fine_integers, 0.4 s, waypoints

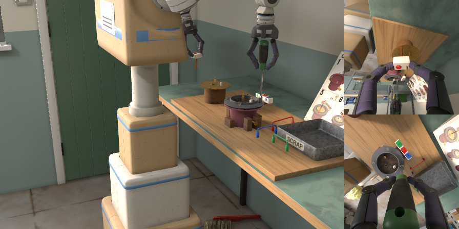R 392 -161 247, -1 0 -100, 75 -66 -1, 20, tips 0 -18 145, 0 18 146. L 332 270 218, 13 -47 -88, 97 26 0, 31, tips 0 24 146, 0 -23 146. Base. Camera -451 -1400 591, 35 87 -34, 93 -37 -1
39208,-16075,24741,-28590,-12846,67,2017,0,-1840,14531,0,1837,14645,33154,26971,21831,16499,21511,-4228,3056,0,2397,14564,0,-2318,14636,0,0,0

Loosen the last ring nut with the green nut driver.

39113,-16042,24741,-29114,-11673,5,3295,0,-2662,14581,0,2691,14676,33185,26989,21859,16559,21445,-4206,1573,0,1318,14194,0,-714,14083,35,-27,-3
